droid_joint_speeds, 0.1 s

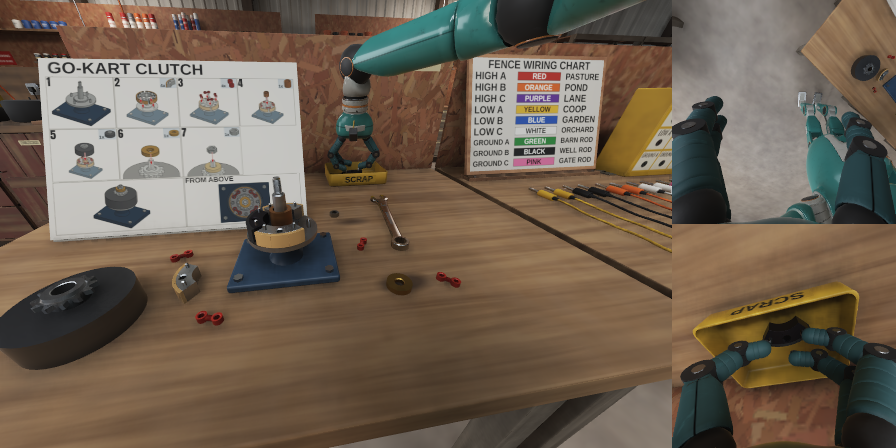R joints 70 69 -63 56 82 -75 -38, 564 -539 36, 11 -14 -98, 75 66 -1, 23, tips 0 -22 130, 12 26 132, -12 12 128. L joints 131 80 -88 77 -64 115 -62, 445 355 426, 0 0 -100, 0 -100 0, 126, tips 0 75 145, 12 -74 147, -12 -74 147. Torso joints 474. Base. Head -46 30. Camera 171 -65 211, 60 -62 -50, -72 -70 0

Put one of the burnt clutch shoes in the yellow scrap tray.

[-0.01, -0.03, 0.00, -0.04, -0.01, 0.02, -0.01, 0.93, 0.000, 0.000, 0.000, 0.000, 0.000, 0.000, 0.000, 0.000, 0.000, 0.00, 0.00, 0.00, 0.00, 0.00, 0.00, 0.00, 0.00, 0.000, 0.000, 0.000, 0.000, 0.000, 0.000, 0.000, 0.000, 0.000, 0.000, 0.000, 0.000, 0.00, 0.00, 0.00]
